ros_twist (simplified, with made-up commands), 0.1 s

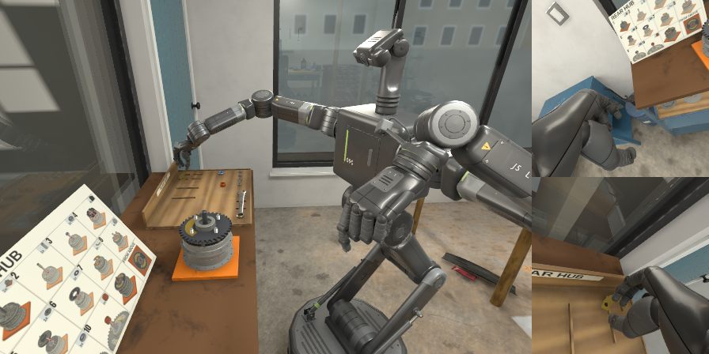R 552 -578 105, -3 -17 -98, 55 -82 13, 19, tips 15 30 125, 24 63 125, 6 64 126, -10 40 66, -22 39 59. L 360 358 301, 0 -1 -100, -100 1 0, 33, tips 15 -14 124, 15 -80 125, 6 -43 74, -10 -40 66, -21 -39 60. Base. Camera 672 671 617, -35 -83 -43, -92 39 0

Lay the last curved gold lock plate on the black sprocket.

right_twist: {linear: {x: -0.008, y: -0.238, z: -0.076}, angular: {x: 0.00, y: 0.00, z: 0.00}}
right_gripper: {position: 0.019}
right_thumb: {thumb_x: 0.000, thumb_y: 0.000, thumb_z: 0.000}
right_index: {index_x: 0.000, index_y: 0.000, index_z: 0.000}
right_middle: {middle_x: 0.000, middle_y: 0.000, middle_z: 0.000}
right_ring: {ring_x: 0.000, ring_y: 0.000, ring_z: 0.000}
right_little: {little_x: 0.000, little_y: 0.000, little_z: 0.000}
left_twist: {linear: {x: 0.000, y: 0.000, z: 0.000}, angular: {x: 0.00, y: 0.00, z: 0.00}}
left_gripper: {position: 0.033}
left_thumb: {thumb_x: 0.000, thumb_y: 0.000, thumb_z: 0.000}
left_index: {index_x: 0.000, index_y: 0.000, index_z: 0.000}
left_middle: {middle_x: 0.000, middle_y: 0.000, middle_z: 0.000}
left_ring: {ring_x: 0.000, ring_y: 0.000, ring_z: 0.000}
left_little: {little_x: 0.000, little_y: 0.000, little_z: 0.000}
cmd_vel: {linear: {x: 0.000, y: 0.000}, angular: {z: 0.00}}
